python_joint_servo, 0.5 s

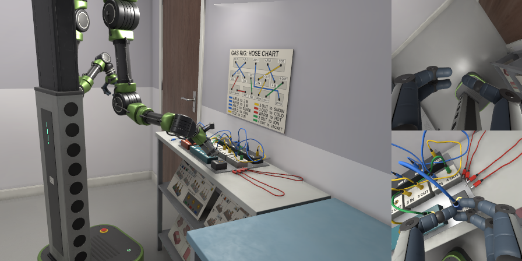R joints 88 -1 91 66 -99 37, 280 -618 927, 62 -35 -70, -65 -73 -21, 0, tips 0 -8 127, 12 13 131, -12 0 128. L joints 26 -14 140 27 -109 100, 358 340 1058, 11 33 -94, 48 -84 -24, 16, tips 0 17 130, 12 -16 131, -12 -16 130. Torso joints 744. Base. Camera -692 -1406 1334, 71 66 -24, 69 -72 3
right.servo_j([1.530, -0.025, 1.590, 1.147, -1.734, 0.651])
right.gripper.move(0.000)
right.move_thumb(0.000, -0.008, 0.127)
right.move_index(0.012, 0.013, 0.131)
right.move_middle(-0.012, 0.000, 0.128)
left.servo_j([0.449, -0.247, 2.451, 0.474, -1.909, 1.749])
left.gripper.move(0.016)
left.move_thumb(0.000, 0.017, 0.130)
left.move_index(0.012, -0.016, 0.131)
left.move_middle(-0.012, -0.016, 0.130)
torso.move(0.744)
base.move(0.000, 0.000, 0.000)

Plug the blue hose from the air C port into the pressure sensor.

right.servo_j([1.453, 0.013, 1.524, 1.092, -1.652, 0.652])
right.move_thumb(0.000, -0.002, 0.123)
right.move_index(0.012, 0.003, 0.126)
right.move_middle(-0.012, -0.004, 0.126)
left.move_thumb(0.000, 0.018, 0.130)
left.move_middle(-0.012, -0.015, 0.131)
